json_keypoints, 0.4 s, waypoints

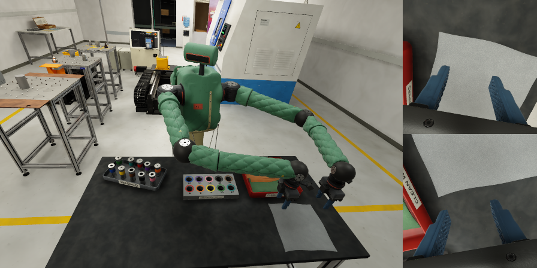R 896 154 979, 0 0 -100, 95 -30 0, 54. L 958 357 979, -1 0 -100, 95 -30 -1, 54. Base. Camera 1300 -472 1747, -77 32 -56, 34 94 7
{"right": {"points": [896.3, 154.7, 1098.8, 860.6, 165.5, 978.8, 931.5, 143.1, 978.8]}, "left": {"points": [958.4, 357.2, 1099.1, 993.2, 346.1, 978.9, 922.3, 368.4, 979.3]}, "base": [0.0, 0.0, 0.000]}

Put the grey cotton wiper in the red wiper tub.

{"right": {"points": [946.7, 146.6, 1022.2, 911.6, 157.3, 902.0, 982.5, 135.0, 902.3]}, "left": {"points": [1011.4, 347.8, 1022.7, 1046.2, 336.2, 902.5, 975.4, 359.1, 902.8]}}
